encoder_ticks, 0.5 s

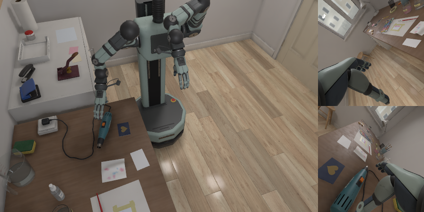R joints 131 -3 -61 132 -55 29 -13, 418 -429 117, 14 -6 -99, 92 -37 16, 81, tips 13 -31 89, 18 110 90, 3 111 91, -11 111 87. L joints 145 -5 64 81 65 -22 -2, 512 -52 303, 0 0 -100, -100 0 0, 81, tips 13 10 103, 18 -89 104, 3 -89 105, -11 -90 102. Torso joints 622. Camera 1254 -400 1025, -64 21 -74, 32 95 0
3541,2012,1350,3545,1428,2382,1896,81,13,-31,89,18,110,90,3,111,91,-11,111,87,3702,1986,2772,2975,2783,1796,2021,81,13,10,103,18,-89,104,3,-89,105,-11,-90,102,622

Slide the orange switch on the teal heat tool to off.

3529,2017,1360,3541,1431,2397,1898,81,13,-31,89,18,110,89,3,110,91,-11,111,87,3702,1985,2772,2974,2783,1796,2020,81,13,10,103,18,-89,104,3,-89,105,-11,-90,102,622
